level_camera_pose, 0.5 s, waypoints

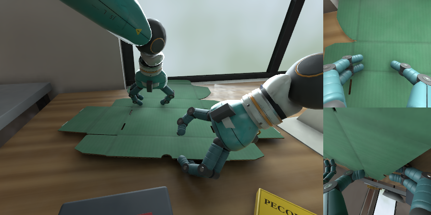R 39 224 231, -70 68 20, 5 33 -94, 49, tips 0 -33 130, 12 32 131, -12 32 131. L -34 232 456, -4 89 46, 100 7 -5, 58, tips 0 38 137, 12 -38 138, -12 -37 139. Base. Head -7 29. Camera 247, 0 49 87, 100 0 0
R510556308430568520505533406049t500500500i500500500m500500500 L492558364496589546600507495058t500500500i500500500m500500500 B500500500 E500500

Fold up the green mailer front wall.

R509555308444579524517539410048m500498500 L491562364495589545600508495065t500506503m500499501
